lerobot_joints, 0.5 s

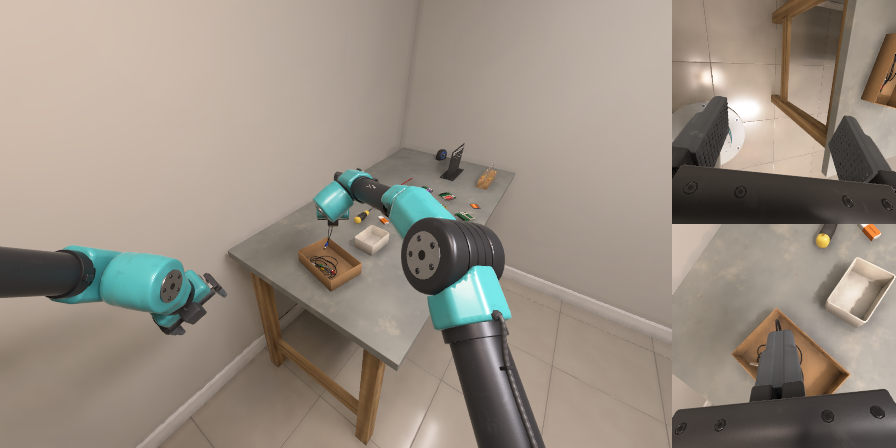R joints -29 63 52 131 -33 41, 807 203 230, 73 16 -66, 23 -97 1, 0. L joints 29 -7 136 147 -17 56, 370 391 240, 45 13 -88, 79 -52 33, 94. Camera 56 20 719, 80 19 -56, 23 -97 0
{"right_j1.pos": -28.7, "right_j2.pos": 63.2, "right_j3.pos": 51.9, "right_j4.pos": 130.8, "right_j5.pos": -33.4, "right_j6.pos": 41.1, "right_grip.pos": 0, "left_j1.pos": 29.0, "left_j2.pos": -7.4, "left_j3.pos": 136.1, "left_j4.pos": 146.7, "left_j5.pos": -16.5, "left_j6.pos": 55.8, "left_grip.pos": 100}

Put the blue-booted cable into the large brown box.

{"right_j1.pos": -28.7, "right_j2.pos": 72.1, "right_j3.pos": 41.6, "right_j4.pos": 136.6, "right_j5.pos": -34.0, "right_j6.pos": 33.7, "right_grip.pos": 0, "left_j1.pos": 29.0, "left_j2.pos": -7.4, "left_j3.pos": 136.2, "left_j4.pos": 146.9, "left_j5.pos": -16.4, "left_j6.pos": 55.6, "left_grip.pos": 100}
